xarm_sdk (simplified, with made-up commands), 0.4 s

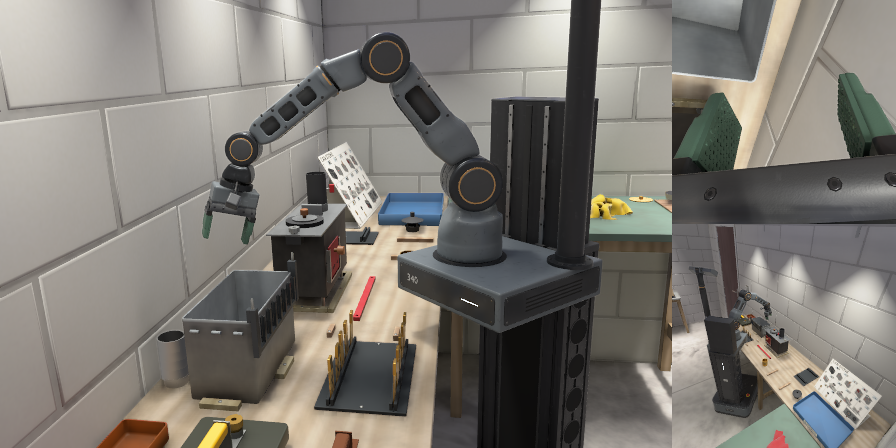R 511 -270 260, 26 -11 -96, 93 -24 28, 74. Base. Camera 953 880 594, -51 -82 -26, -84 54 -4
arm.set_servo_cartesian([511.5, -270.2, 260.0, 163.5, 2.2, 75.0])
arm.set_gripper_position(673)
base.move(0.0, 0.0, 0.0)

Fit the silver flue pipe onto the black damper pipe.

arm.set_servo_cartesian([557.3, -243.7, 242.2, 167.8, 5.6, 92.3])
